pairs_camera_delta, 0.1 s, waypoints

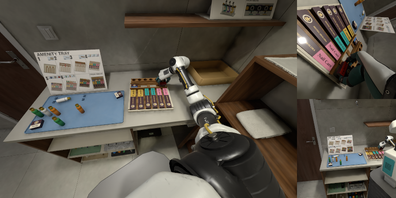R 118 -135 795, 6 30 95, -99 15 2, 46, tips 17 19 125, 22 80 127, 3 80 127, -10 40 66, -21 39 60. Base. Head -32 47. Camera 579, 2 -65 -76

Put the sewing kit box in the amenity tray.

position x=+0 y=+7 z=+7 rotation rx=-0.7 ry=-0.4 rz=+0.4 grip=-14 thumb thumb_x=+0 thumb_y=+6 thumb_z=-1 index index_x=+0 index_y=-4 index_z=+0 middle middle_x=+0 middle_y=-2 middle_z=+0 ring ring_x=+0 ring_y=+0 ring_z=-2 little little_x=+0 little_y=+0 little_z=+0 | base forward=+0 left=+0 turn_left=+0.0 | head pan=+0.2 tilt=+0.0
